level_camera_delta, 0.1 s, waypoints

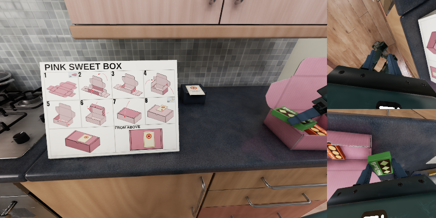R 410 228 298, -13 89 44, -94 2 -33, 55. L -347 222 82, 0 100 -1, 63 0 78, 36. Base. Camera 356, 0 55 84, 100 0 0

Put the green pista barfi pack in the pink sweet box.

R500500501499500500497 L500500500500500500500 B500500485
